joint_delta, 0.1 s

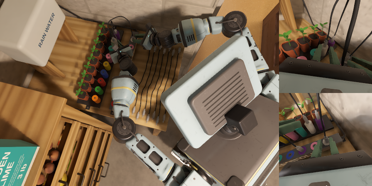R joints 131 33 -114 87 -141 32 74, 744 -146 63, 82 27 -51, 32 -95 0, 24. L joints 123 8 -103 63 -149 33 76, 788 -33 102, 87 -35 -36, -37 -93 0, 24. Torso joints 352. Base. Camera 290 237 1030, 22 -16 -96, -73 -68 -5

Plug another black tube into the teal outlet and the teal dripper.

R578488459534630531453500 L558579486667542568511500 B500500500
